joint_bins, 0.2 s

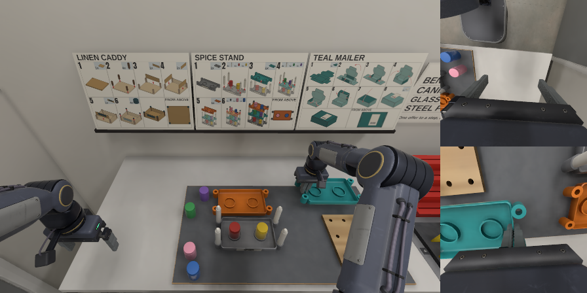R joints 15 53 -2 67 -22 56 -4, 583 -352 85, 0 0 -100, 0 100 0, 3. L joints -9 -1 -30 124 -25 52 -7, 298 347 218, 0 0 -100, 0 100 0, 110. Torso joints 585. Base. Head 0 41. Camera 58 -1 787, 75 0 -66, 0 -100 0

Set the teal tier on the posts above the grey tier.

113 109 127 151 128 129 144 0 128 128 128 128 128 128 128 255 128 128 128 128 128 128
